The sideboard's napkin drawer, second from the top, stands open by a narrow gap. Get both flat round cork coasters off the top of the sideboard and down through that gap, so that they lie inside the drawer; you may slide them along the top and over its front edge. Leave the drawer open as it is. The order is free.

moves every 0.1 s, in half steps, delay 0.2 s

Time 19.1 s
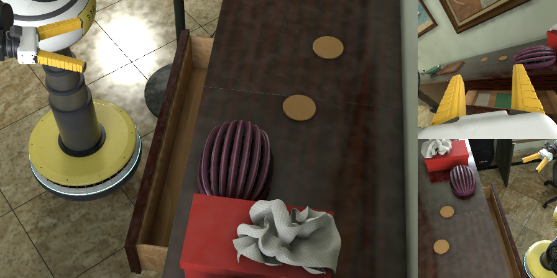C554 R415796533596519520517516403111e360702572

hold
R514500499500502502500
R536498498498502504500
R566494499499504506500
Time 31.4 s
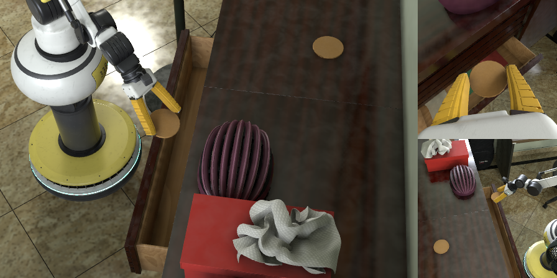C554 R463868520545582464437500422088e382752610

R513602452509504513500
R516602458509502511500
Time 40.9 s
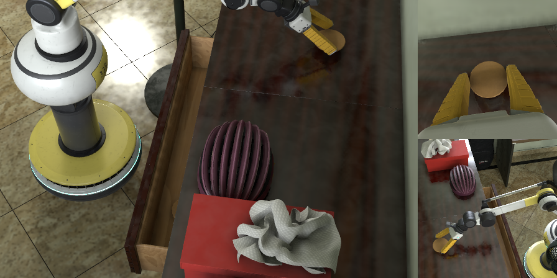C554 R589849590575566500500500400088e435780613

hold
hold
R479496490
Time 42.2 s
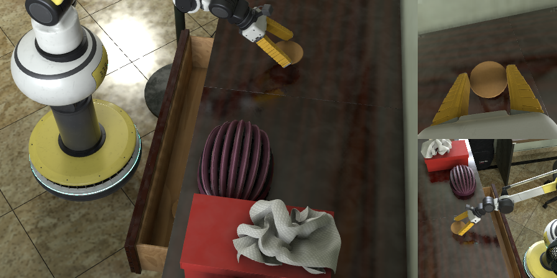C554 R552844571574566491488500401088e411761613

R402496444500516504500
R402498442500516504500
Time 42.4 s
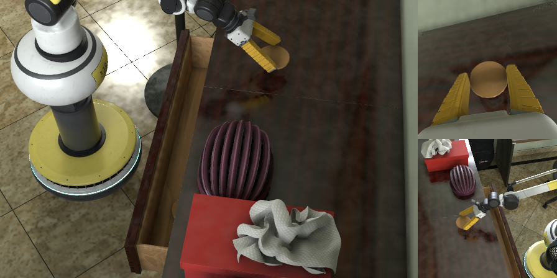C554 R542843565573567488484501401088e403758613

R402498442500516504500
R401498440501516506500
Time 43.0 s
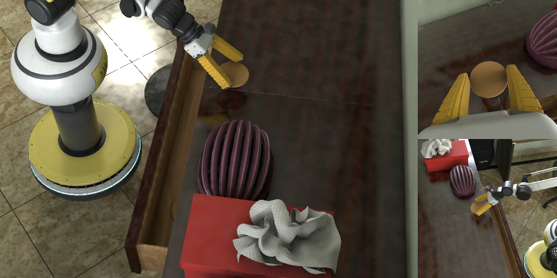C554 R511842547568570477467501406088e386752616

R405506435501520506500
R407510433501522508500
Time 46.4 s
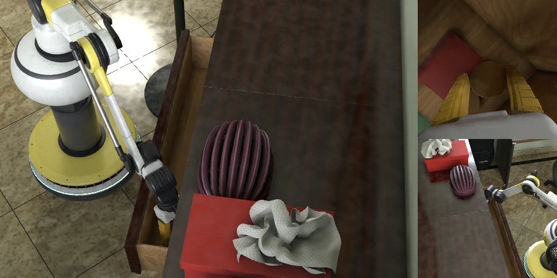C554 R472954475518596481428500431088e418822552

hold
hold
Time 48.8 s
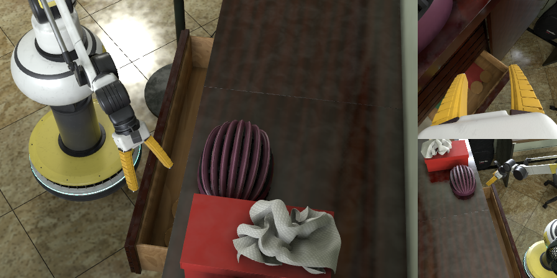C554 R456870477534585459423500436096e390762586

R496466498
hold
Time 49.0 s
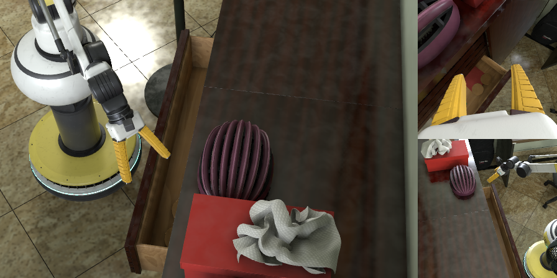C554 R454860477537582456423500436104e386759592

hold
hold
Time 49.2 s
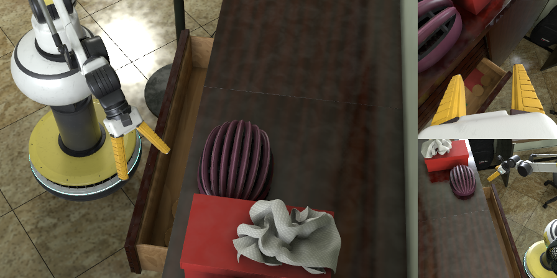C554 R454855477538580454423500437111e385757595

hold
hold
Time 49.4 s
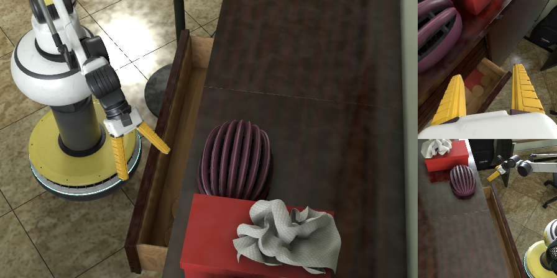C554 R454855477538580454423500437111e385757595

hold
hold
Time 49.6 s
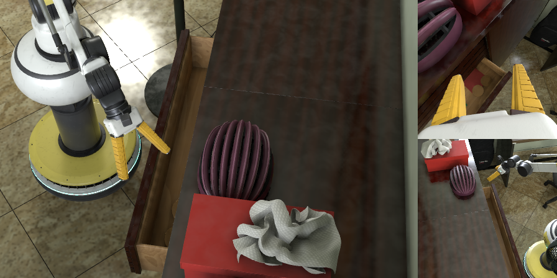C554 R454855477538580453423500437111e385757595

hold
hold
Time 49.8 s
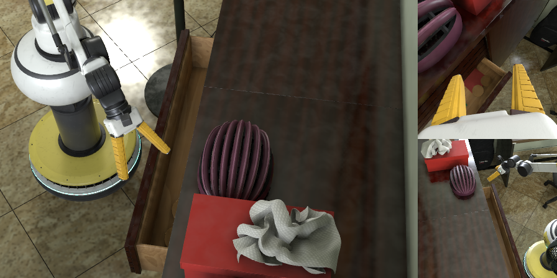C554 R454855477538580453423500437111e385757595

hold
hold
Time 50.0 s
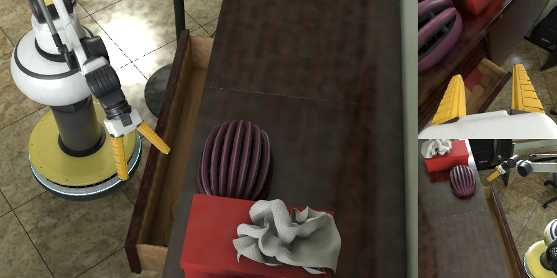C554 R454855477538580453423500437111e385757595

done
